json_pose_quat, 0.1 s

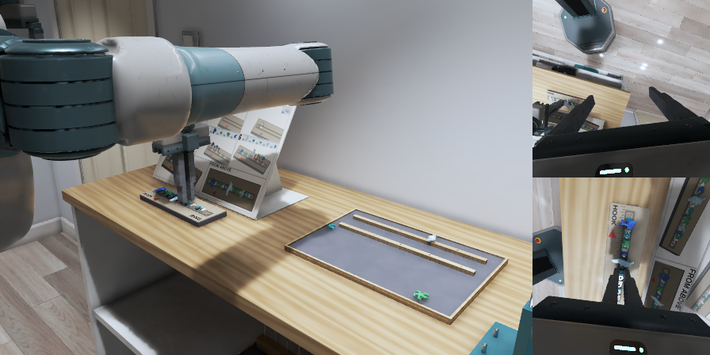R 596 -64 38, 0 0 -100, 91 -42 0, 11. L 502 286 303, 0 0 -100, 0 100 0, 128. Base. Camera -302 -592 456, 88 32 -34, 34 -94 -1
{"right": {"position": [0.596, -0.064, 0.038], "rotation": [0.001, 0.843, 0.538, 0.000], "gripper": 0.011}, "left": {"position": [0.502, 0.286, 0.303], "rotation": [0.001, 0.000, -1.000, 0.000], "gripper": 0.128}, "base": [0.000, 0.000, 0.000]}

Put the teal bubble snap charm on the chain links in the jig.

{"right": {"position": [0.595, -0.064, 0.037], "rotation": [0.001, 0.843, 0.538, -0.001], "gripper": 0.026}, "left": {"position": [0.503, 0.286, 0.302]}}
